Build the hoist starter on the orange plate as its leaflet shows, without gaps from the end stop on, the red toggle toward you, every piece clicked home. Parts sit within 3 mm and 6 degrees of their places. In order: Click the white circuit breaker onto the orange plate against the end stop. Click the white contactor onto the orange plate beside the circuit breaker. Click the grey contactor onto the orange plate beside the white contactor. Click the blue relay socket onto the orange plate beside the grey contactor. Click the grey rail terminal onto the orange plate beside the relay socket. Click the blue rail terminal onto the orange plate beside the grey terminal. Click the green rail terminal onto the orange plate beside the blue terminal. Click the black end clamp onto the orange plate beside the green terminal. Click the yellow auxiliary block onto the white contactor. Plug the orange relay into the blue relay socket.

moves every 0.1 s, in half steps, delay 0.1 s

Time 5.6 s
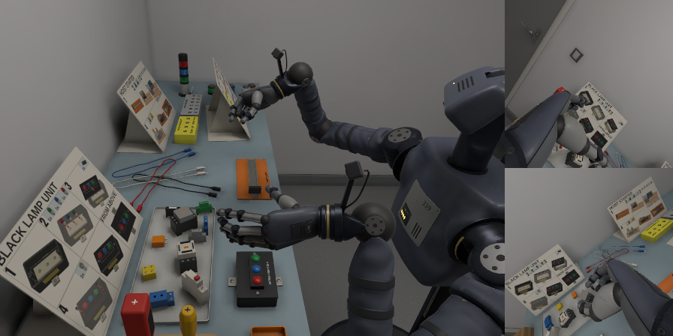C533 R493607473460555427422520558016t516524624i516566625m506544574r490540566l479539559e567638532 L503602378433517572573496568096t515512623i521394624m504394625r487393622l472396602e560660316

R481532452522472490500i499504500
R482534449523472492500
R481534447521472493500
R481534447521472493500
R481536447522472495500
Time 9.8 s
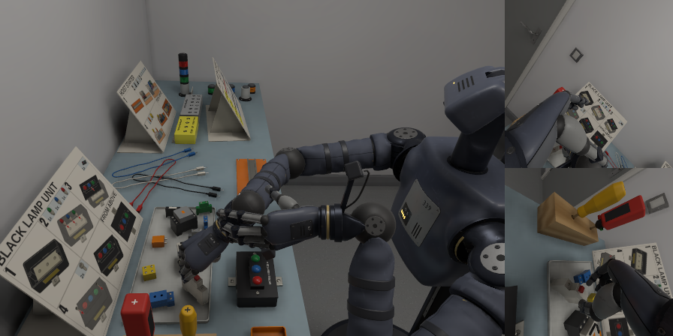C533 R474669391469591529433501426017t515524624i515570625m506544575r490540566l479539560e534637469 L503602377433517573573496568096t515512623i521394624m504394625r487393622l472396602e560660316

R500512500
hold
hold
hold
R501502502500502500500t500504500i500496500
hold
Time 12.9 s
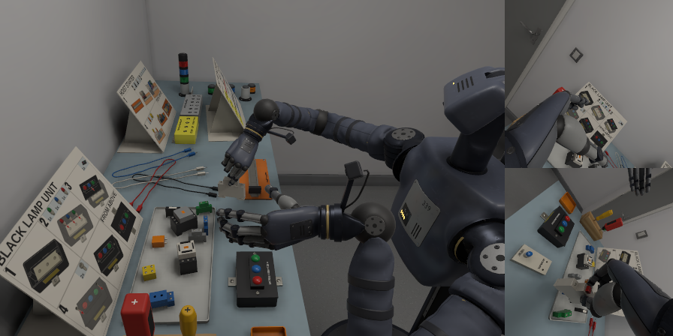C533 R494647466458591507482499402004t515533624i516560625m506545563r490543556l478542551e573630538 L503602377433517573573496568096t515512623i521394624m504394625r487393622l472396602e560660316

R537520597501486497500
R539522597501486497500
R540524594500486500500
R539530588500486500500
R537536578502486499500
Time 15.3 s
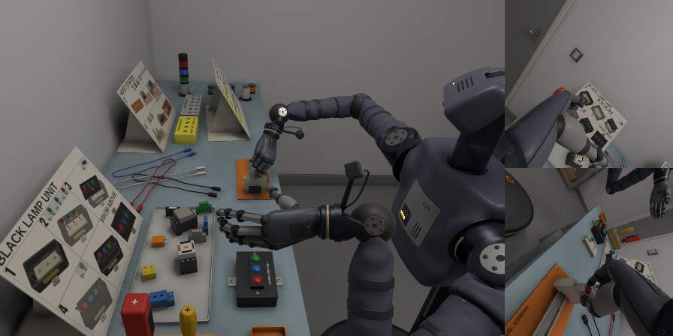C533 R512669502454589496505498400004t515533624i516559625m506545563r490543556l478542551e605620549 L503602377433517573573496568096t515512623i521394624m504394625r487393622l472396602e560660316

R500516500501500502500
R500516500
R502520499
R500524500
R500528500
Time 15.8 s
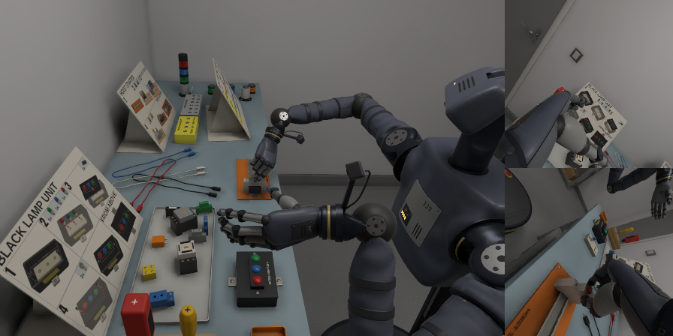C533 R512671501452587496505498400004t514534623i516560625m506545563r490543556l478542551e605620549 L504602377433517573573496568096t515512623i521394624m504394625r487393622l472396602e560660316

R500528500
R500526500
R499518498
R499508498
R499498498 L496500502
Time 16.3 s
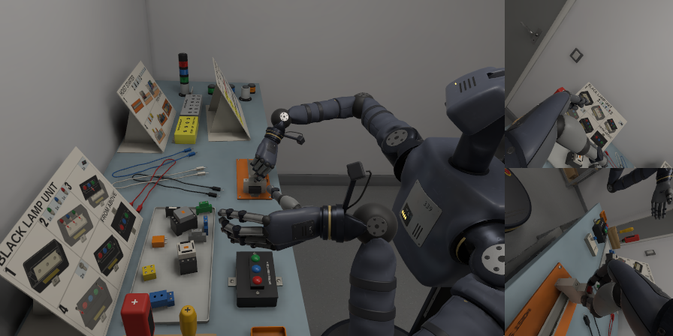C533 R512671502452587496505498400004t514534623i516560625m506545563r490543556l478542551e605620549 L503602377433517573573496568096t515512623i521394624m504394625r487393622l472396602e560660316

R499490498
R502490499
hold
hold
R500496500t502527488i505473487
R500498500500498500500t500510497i501490497 L502500499
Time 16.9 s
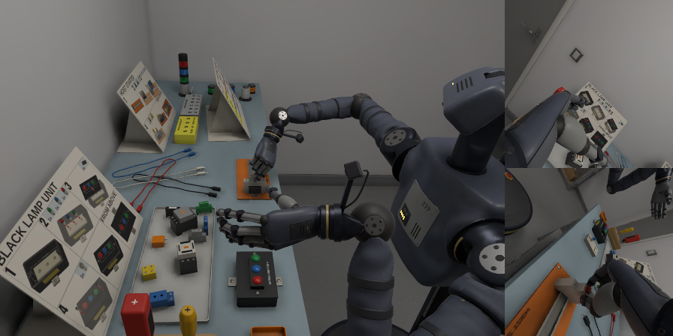C533 R511671502453588496506498400004t516533624i516559625m506545563r490543556l478542551e605620549 L503602378433517572573496568096t515512623i521394624m504394625r487393622l472396602e560660316

Rt500499500i500501500
R499492498t500498500i500502500
R496480495t500497500i500503500
R492470488t500497500i500503500
R478464470501498502500t500488500i500511500m500499505r500498504l501498503
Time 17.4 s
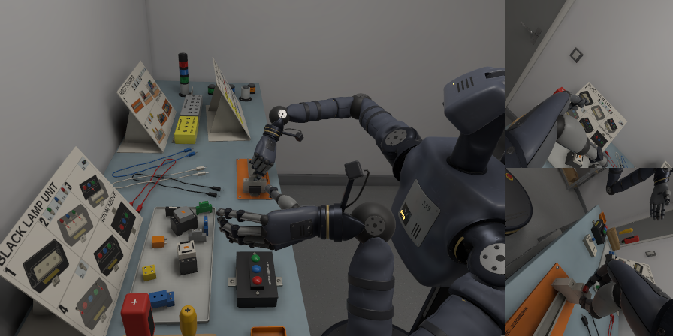C533 R511667501453588495506498400010t516529624i516563625m506545563r490543556l478542551e603621549 L503602378433517573573496568096t515512623i521394624m504394625r487393622l472396602e560660316

R465462450500494504500t499481500i499519500m500499504r500499504l500499503
R456472432499492507500m500498508r500498507l500499504
R453484418499492507500m500500506l500499502e428532477
R452494412501492506500t500497500i500503500m500500506r500500504l500500502e423530471
R454498411500492509500r500500502l500500502e428534466
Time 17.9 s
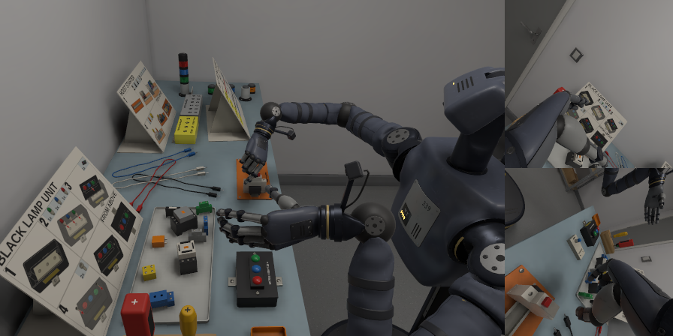C533 R500660484449586492513498401037t515511624i515582625m506543572r490540563l478540556e586630544 L503602378433517572573496568096t515512623i521394624m504394625r487393622l472396602e560660316

R457504410500492509500r500500502e430534461
R457504410499492507500l500500502e430528457
R457502410499494507500r500500501
R459504409499494507500l501500501
R459504409499494507500l501499501
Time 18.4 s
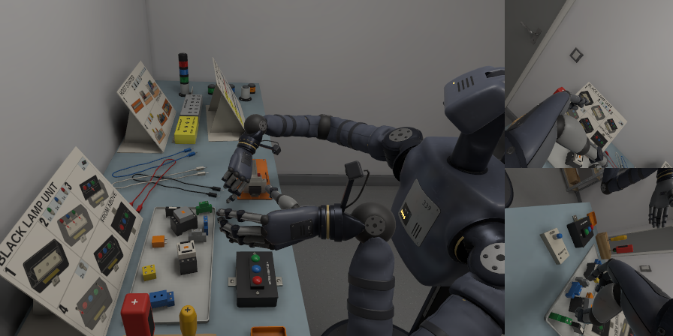C533 R487661458444582488520499402038t515510624i515583626m506543574r490540566l478540558e566638531 L503602378433517572573496568096t515512623i521394624m504394625r487393622l472396602e560660316

R457504410499494507500
R457502410500494509500
R459504409500494509500e445504437
R460504411499494507500
R461504417499496507500
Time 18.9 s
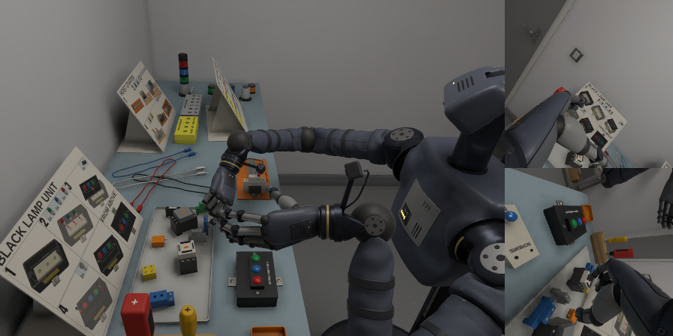C533 R475662433440578484526500403038t515510624i515583626m506543574r490540566l479539559e549641513 L503602377433517572573496568096t515512623i521394624m504394625r487393622l472396602e560660316

R466508430499496507500
R475510443
R482510460499498503500
R489510474499498503500
R494508487
